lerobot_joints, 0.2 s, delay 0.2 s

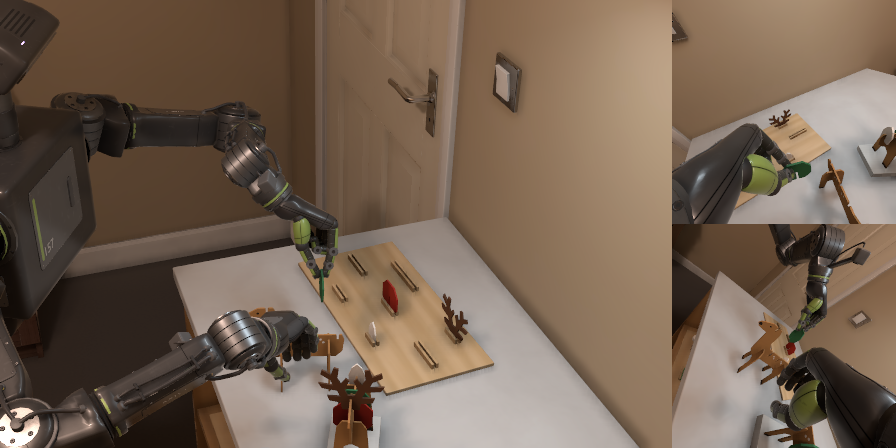R joints 62 47 -58 97 103 -58 -56, 505 -111 936, 24 24 -94, 0 97 25, 22, tips 15 28 124, 21 65 125, 4 65 125, -12 66 122, -28 68 109. L joints 70 40 -67 119 41 -88 102, 515 100 970, 18 -38 -91, -91 -41 -1, 0, tips 15 -41 124, 16 -54 126, 7 -44 67, -10 -41 59, -21 -40 54. Torso joints 382. Base. Camera 793 -1266 1947, -15 83 -53, 98 19 1
{"right_j1.pos": 62.0, "right_j2.pos": 47.3, "right_j3.pos": -58.1, "right_j4.pos": 97.2, "right_j5.pos": 103.4, "right_j6.pos": -58.4, "right_j7.pos": -56.3, "right_grip.pos": 23, "right_thumb_x.pos": 15.2, "right_thumb_y.pos": 28.0, "right_thumb_z.pos": 124.2, "right_index_x.pos": 21.0, "right_index_y.pos": 64.8, "right_index_z.pos": 125.3, "right_middle_x.pos": 3.9, "right_middle_y.pos": 65.3, "right_middle_z.pos": 124.8, "right_ring_x.pos": -12.4, "right_ring_y.pos": 66.1, "right_ring_z.pos": 121.7, "right_little_x.pos": -27.8, "right_little_y.pos": 67.6, "right_little_z.pos": 109.2, "left_j1.pos": 70.3, "left_j2.pos": 40.3, "left_j3.pos": -66.6, "left_j4.pos": 119.1, "left_j5.pos": 40.7, "left_j6.pos": -88.2, "left_j7.pos": 101.7, "left_grip.pos": 0, "left_thumb_x.pos": 15.1, "left_thumb_y.pos": -40.7, "left_thumb_z.pos": 124.2, "left_index_x.pos": 16.2, "left_index_y.pos": -54.4, "left_index_z.pos": 125.6, "left_middle_x.pos": 6.7, "left_middle_y.pos": -44.0, "left_middle_z.pos": 66.8, "left_ring_x.pos": -9.8, "left_ring_y.pos": -40.8, "left_ring_z.pos": 59.5, "left_little_x.pos": -21.3, "left_little_y.pos": -40.3, "left_little_z.pos": 54.0, "t1.pos": 382.2, "forward.pos": 0.0, "left.pos": 0.0, "turn_left.pos": 0.0}

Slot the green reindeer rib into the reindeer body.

{"right_j1.pos": 62.0, "right_j2.pos": 47.3, "right_j3.pos": -58.0, "right_j4.pos": 97.3, "right_j5.pos": 103.3, "right_j6.pos": -58.4, "right_j7.pos": -56.3, "right_grip.pos": 23, "right_thumb_x.pos": 15.5, "right_thumb_y.pos": 28.8, "right_thumb_z.pos": 124.4, "right_index_x.pos": 21.0, "right_index_y.pos": 65.3, "right_index_z.pos": 125.0, "right_middle_x.pos": 3.9, "right_middle_y.pos": 65.5, "right_middle_z.pos": 124.8, "right_ring_x.pos": -12.5, "right_ring_y.pos": 66.4, "right_ring_z.pos": 121.7, "right_little_x.pos": -27.7, "right_little_y.pos": 67.5, "right_little_z.pos": 109.2, "left_j1.pos": 70.4, "left_j2.pos": 29.2, "left_j3.pos": -68.9, "left_j4.pos": 114.2, "left_j5.pos": 37.0, "left_j6.pos": -89.3, "left_j7.pos": 102.3, "left_grip.pos": 0, "left_thumb_x.pos": 15.9, "left_thumb_y.pos": -46.4, "left_thumb_z.pos": 122.6, "left_index_x.pos": 17.1, "left_index_y.pos": -48.3, "left_index_z.pos": 123.7, "left_middle_x.pos": 6.7, "left_middle_y.pos": -44.0, "left_middle_z.pos": 66.6, "left_ring_x.pos": -9.9, "left_ring_y.pos": -40.6, "left_ring_z.pos": 59.8, "left_little_x.pos": -21.0, "left_little_y.pos": -40.0, "left_little_z.pos": 54.4, "t1.pos": 382.2, "forward.pos": 0.0, "left.pos": 0.0, "turn_left.pos": 0.0}
